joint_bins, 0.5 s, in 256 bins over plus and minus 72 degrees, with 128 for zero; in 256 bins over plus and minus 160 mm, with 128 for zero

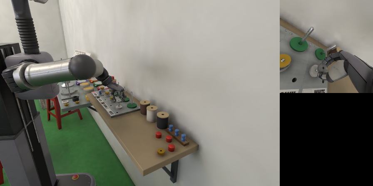R joints 104 22 72 120 -122 -83 109, 433 47 64, 1 0 -100, 100 -8 1, 24, tips 12 20 104, 20 56 105, 5 57 105, -9 37 46. Torso joints 755. Base. Camera 491 -835 462, 7 92 -38, 100 -7 -1

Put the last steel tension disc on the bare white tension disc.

122 126 123 127 120 130 132 30 128 128 128 128 128 128 128 128 128 128 128 128 128 128 128 128
